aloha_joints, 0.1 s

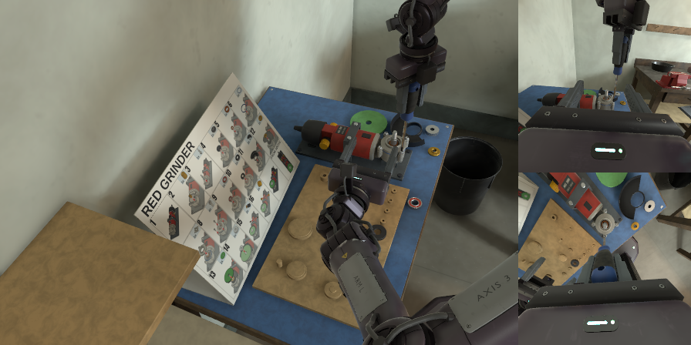R joints 108 49 -114 126 -73 6 25, 370 -174 227, -3 4 -100, -64 -77 -1, 33. L joints 48 44 -94 94 4 40 -132, 412 -54 192, 0 -100 1, -100 0 0, 75. Torso joints 849. Base. Camera 269 607 898, 36 -55 -75, -90 -43 -12
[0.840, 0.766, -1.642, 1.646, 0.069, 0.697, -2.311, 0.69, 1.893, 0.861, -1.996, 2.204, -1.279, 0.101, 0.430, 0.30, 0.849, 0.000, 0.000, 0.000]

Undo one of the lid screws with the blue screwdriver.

[0.840, 0.766, -1.641, 1.645, 0.070, 0.698, -2.311, 0.69, 1.911, 0.864, -2.017, 2.218, -1.259, 0.083, 0.952, 0.00, 0.848, 0.000, 0.000, 0.000]
